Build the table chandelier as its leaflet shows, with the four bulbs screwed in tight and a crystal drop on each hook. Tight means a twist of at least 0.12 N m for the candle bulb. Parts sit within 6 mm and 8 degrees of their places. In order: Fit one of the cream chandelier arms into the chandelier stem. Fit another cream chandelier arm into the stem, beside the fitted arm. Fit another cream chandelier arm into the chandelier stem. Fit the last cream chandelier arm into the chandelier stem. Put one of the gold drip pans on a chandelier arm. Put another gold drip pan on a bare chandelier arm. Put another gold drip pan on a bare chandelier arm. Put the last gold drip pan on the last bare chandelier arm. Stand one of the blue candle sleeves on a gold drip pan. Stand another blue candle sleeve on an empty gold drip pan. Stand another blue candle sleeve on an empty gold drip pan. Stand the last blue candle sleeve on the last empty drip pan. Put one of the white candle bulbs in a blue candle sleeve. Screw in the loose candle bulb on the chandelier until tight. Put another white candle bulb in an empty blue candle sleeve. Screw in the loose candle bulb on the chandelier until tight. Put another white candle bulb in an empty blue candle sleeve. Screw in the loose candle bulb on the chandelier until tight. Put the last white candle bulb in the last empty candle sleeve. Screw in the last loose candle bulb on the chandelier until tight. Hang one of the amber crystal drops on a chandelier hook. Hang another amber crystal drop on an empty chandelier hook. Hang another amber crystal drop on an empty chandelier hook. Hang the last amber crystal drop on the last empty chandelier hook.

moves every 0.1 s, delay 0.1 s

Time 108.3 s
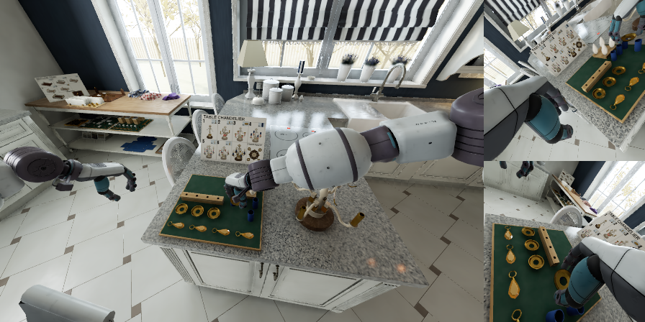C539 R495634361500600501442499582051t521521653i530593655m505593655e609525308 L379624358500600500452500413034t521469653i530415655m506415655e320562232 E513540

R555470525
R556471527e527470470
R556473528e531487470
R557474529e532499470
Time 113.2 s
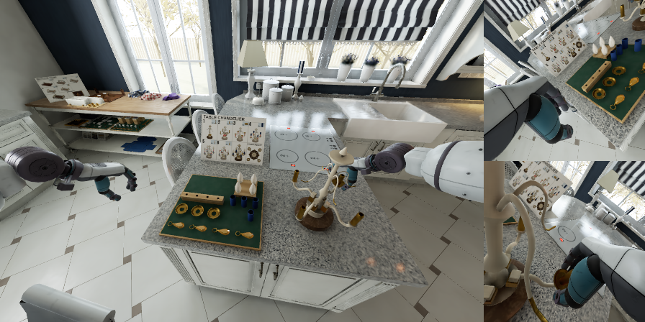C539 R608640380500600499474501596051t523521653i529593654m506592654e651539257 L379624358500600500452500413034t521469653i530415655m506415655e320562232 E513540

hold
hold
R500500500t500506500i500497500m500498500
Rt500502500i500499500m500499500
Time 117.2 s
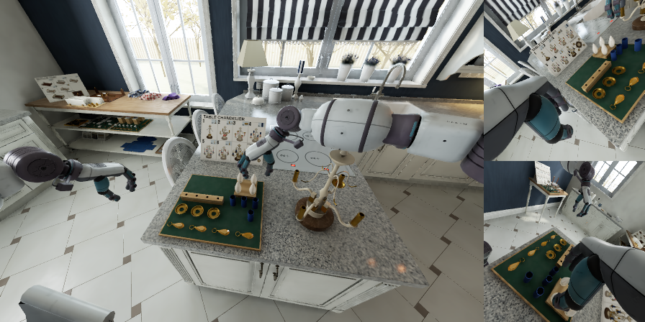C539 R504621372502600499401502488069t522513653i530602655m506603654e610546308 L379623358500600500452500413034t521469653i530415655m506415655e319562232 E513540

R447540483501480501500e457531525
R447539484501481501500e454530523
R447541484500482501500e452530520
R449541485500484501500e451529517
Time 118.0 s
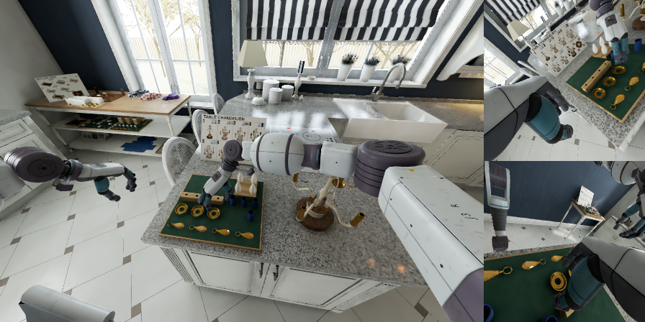C539 R465653360500600500417500445069t522513653i530602655m506603654e575569323 L379624358500600500452500413034t521469653i530415655m506415655e320562232 E513540

R492514498e489509501
R498506499
R500500500
hold
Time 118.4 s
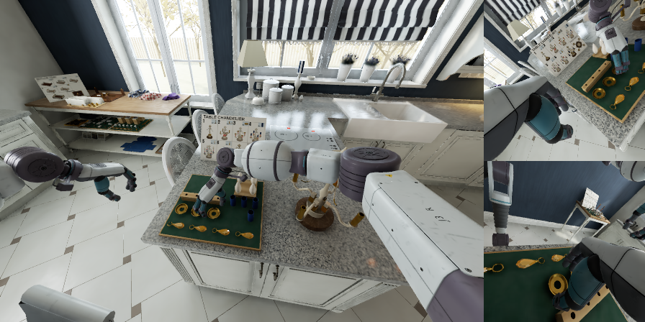C539 R461658360500600500418500442069t522513653i530602655m506603654e572571323 L379624358500600500452500413034t521469653i530415655m506415655e319562232 E513540

hold
hold
R499508500
R499516499
R499520498
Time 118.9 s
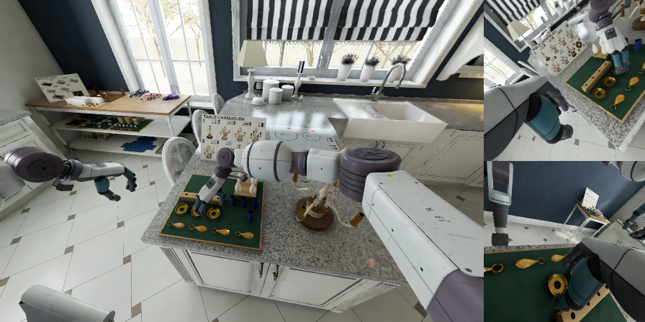C539 R461660360500600500418500442069t522513653i530602655m506603654e571574323 L379624358500600500452500413034t521469653i530415655m506415655e320562232 E513540

R500517500
R500514500
R500510500
R500505500
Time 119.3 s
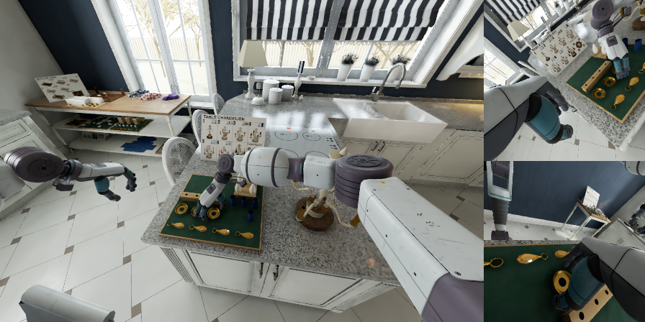C539 R461666359500600500418499442069t522513653i530602655m506603654e570577322 L379624358500600500452500413034t521469653i530415655m506415655e319562232 E513540

hold
hold
hold
R500501500t500504500i500498500m500498500
R500500500t500507500i500495500m500495500
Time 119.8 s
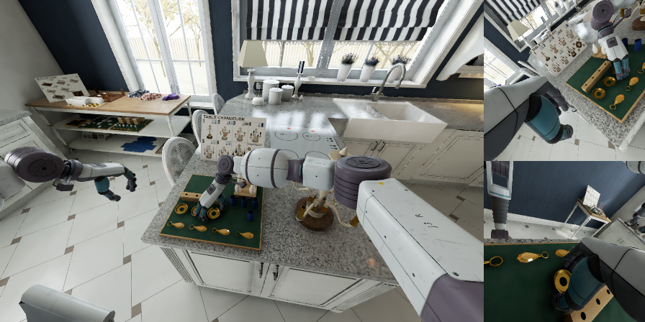C539 R460667359500600500418500442069t522513653i529602654m506602654e570577322 L379624358500600500452500413034t521469653i530415655m506415655e319562232 E513540

Rt500511500i500491500m500492500e499496502
Rt500512500i500489500m500490500
Rt500511500i500489500m500489500
R500501500500500500500t500499500i501500500m500497500
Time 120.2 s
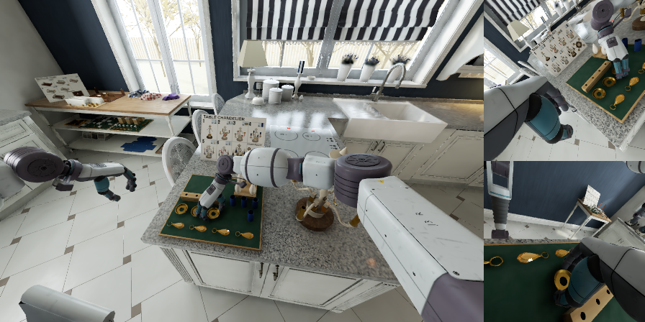C539 R460666359500600500418500442051t522521654i530592655m506592655e570576323 L379624358500600500452500413034t521469653i530415655m506415655e319562232 E513540

Rt500503499i500500499m500502499
Rt500507498i500498499m500502499
hold
Rt500507499i500495500m500497500
hold
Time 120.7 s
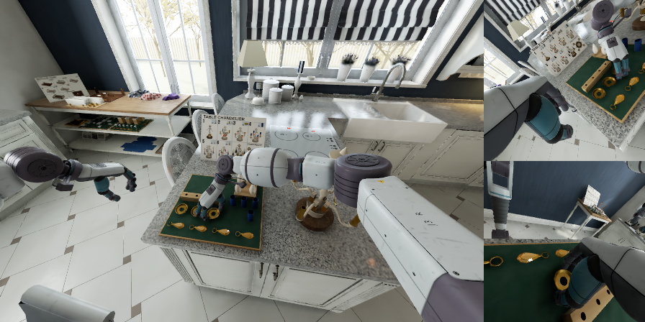C539 R460667359500600500418500442051t521522653i530593654m506595654e570576323 L379624358500600500452500413034t521469653i530415655m506415655e319562232 E513540

R501499500
R501496500
R500492501
R499485501
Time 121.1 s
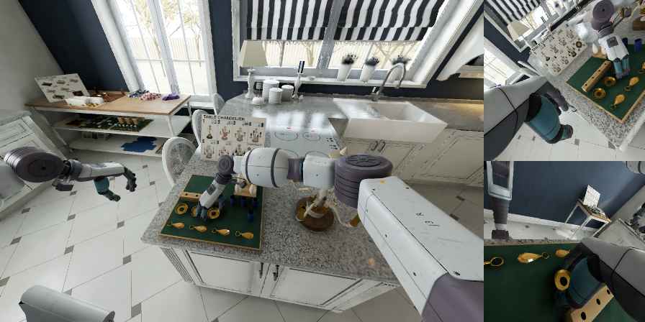C539 R461665359500600500418500442051t521522653i530593655m506594654e570575323 L379624358500600500452500413034t521469653i530415655m506415655e319562232 E513540

R500482500
R500487499
R500495499
hold
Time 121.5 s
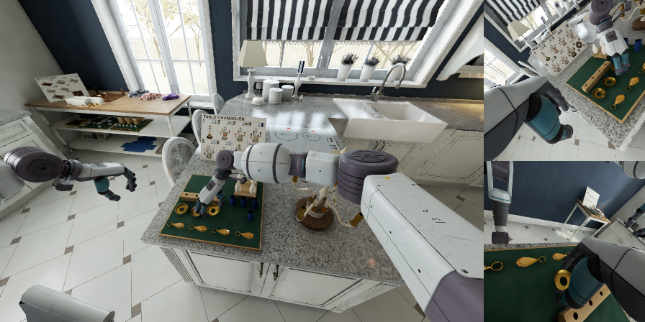C539 R461660359500600500418500442051t521522653i530593655m506594654e572573323 L379624358500600500452500413034t521469653i530415655m506415655e319562232 E513540

hold
hold
hold
R506494495500502500500
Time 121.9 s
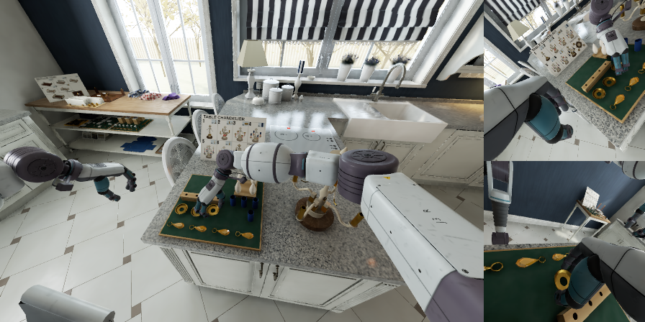C539 R461660359500600500418500442051t521522653i530593655m506594654e571573323 L379624358500600500452500413034t521469653i530415655m506415655e319562232 E513540

R514486490500504500500e524487497
R526478484500508500500e540478493
R534473478500511500500e551474487
R543468473500515500500e562469480
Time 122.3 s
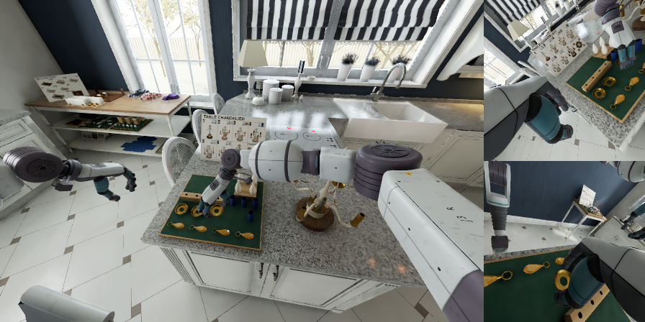C539 R470652353501600501413501451051t521522653i530592655m506594654e586565320 L379624357500600500452500413034t521469653i530415655m506415655e320562231 E513540

R548465470500518500500t501506500e567464474
R551465469500521499500e568460468
R552465470500523499500e564456463
R553465472500525499500e561453457
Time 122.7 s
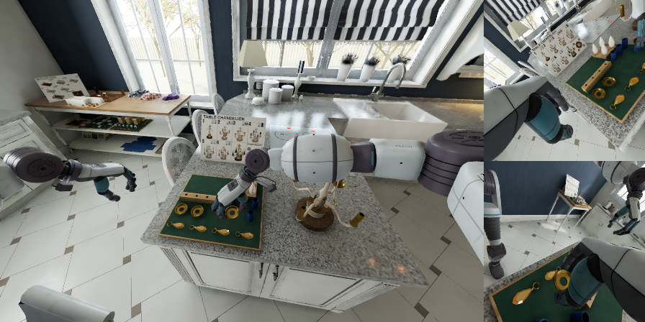C539 R489638341502600502403503477051t522522653i530592655m506593654e611549307 L379623358500600500452500413034t521469653i530415655m506415655e319562231 E513540

R554466473501527499500e557453452
R555467475501528498500e554456447
R556467477501528499500e551462441
R558468481501529499500
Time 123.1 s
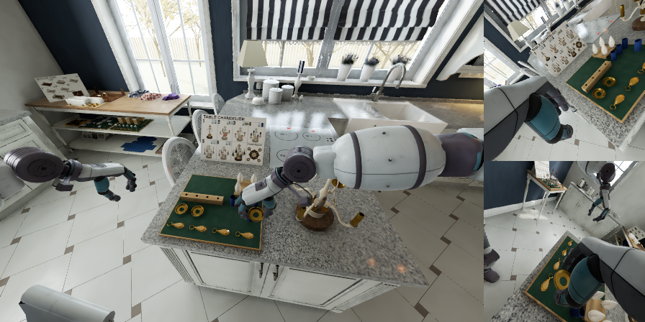C539 R512625330505600503401504516051t522522653i530592655m506593654e634531285 L379624358500600500452500413034t521469653i530415655m506415655e320562232 E513540

R560470483501530500500
R562472486501530500500e544493423
R564474489501530501500e539499420
R565477492500529501500e533505420
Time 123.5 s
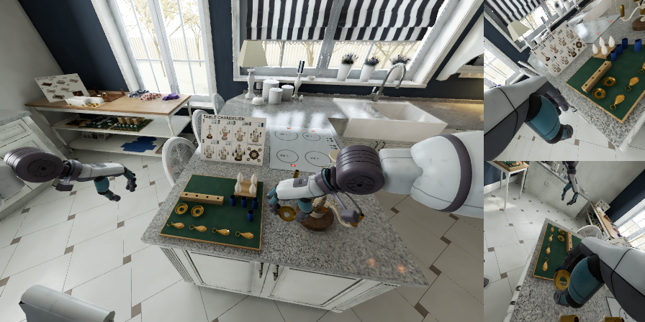C539 R539612323504600503420501559051t522522653i530592655m506593654e651527253 L379623358500600500452500413034t521469653i530415655m506415655e319562232 E513540

R566481495499529501500e527513422
R568484500500529501500e519515426
R570490504500528501500e514517431
R570499508499526501500e509519443
